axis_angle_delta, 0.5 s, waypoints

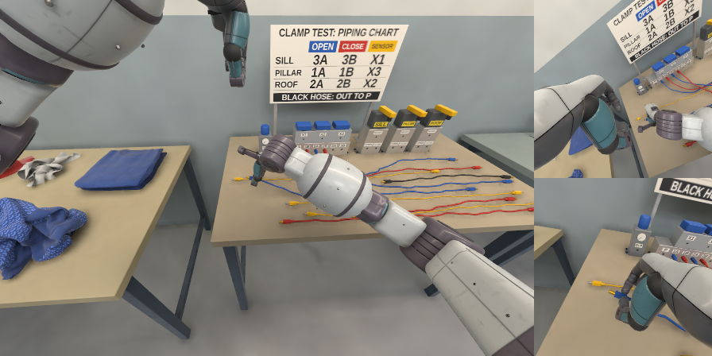R 792 2 49, 7 35 -93, 97 -25 -2, 0, tips 24 42 133, 27 70 136, 8 54 83. L 655 22 429, 0 0 -100, -100 0 0, 13, tips 24 -34 133, 26 -81 135, 8 -55 93. Base. Head -4 40. Camera 227 -6 530, 76 -5 -64, -7 -100 0

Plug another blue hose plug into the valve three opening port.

right position: 4.9 -10.0 1.2; rotation: 0.11 0.20 -0.97 21.1; thumb: 0.1 0.5 -0.1; index: 0.1 -0.4 -0.3; middle: 0.0 0.1 -0.2
left position: 0.0 0.0 0.0; gripper: 1.3; thumb: 0.0 0.1 0.0; index: 0.0 0.1 0.0; middle: 0.0 0.0 0.0
base: 0.0 0.0 0.0
